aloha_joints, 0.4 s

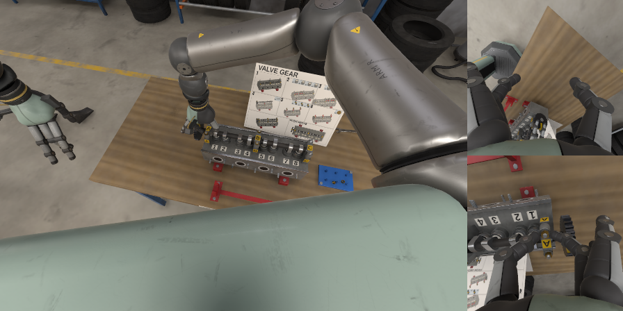R joints 94 0 -110 80 -71 7 105, 514 49 202, -1 0 -100, 40 92 0, 17, tips 0 -18 145, 23 86 142, 0 16 146, -23 84 142. L joints 125 65 -130 100 -80 12 -50, 490 453 315, 0 1 -100, 99 16 0, 83, tips 0 52 145, 23 -102 130, 0 -49 146, -23 -102 129. Torso joints 853. Base. Camera 118 -5 779, 44 -6 -90, -13 -99 0
[2.176, 1.136, -2.266, 1.742, -1.400, 0.209, -0.872, 0.66, 0.000, 0.052, 0.145, 0.023, -0.102, 0.130, 0.000, -0.049, 0.146, -0.023, -0.102, 0.129, 1.641, 0.001, -1.921, 1.404, -1.236, 0.128, 1.824, 0.13, 0.000, -0.018, 0.145, 0.023, 0.086, 0.142, 0.000, 0.016, 0.146, -0.023, 0.084, 0.142, 0.853, 0.000, 0.000, 0.000]

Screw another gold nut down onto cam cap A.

[2.177, 1.136, -2.266, 1.742, -1.400, 0.209, -0.872, 0.67, 0.000, 0.052, 0.145, 0.023, -0.102, 0.130, 0.000, -0.049, 0.146, -0.023, -0.102, 0.130, 1.737, -0.033, -2.060, 1.446, -1.102, 0.224, 1.069, 0.14, 0.000, -0.018, 0.145, 0.023, 0.101, 0.130, 0.000, 0.017, 0.146, -0.023, 0.101, 0.130, 0.853, 0.000, 0.000, 0.000]
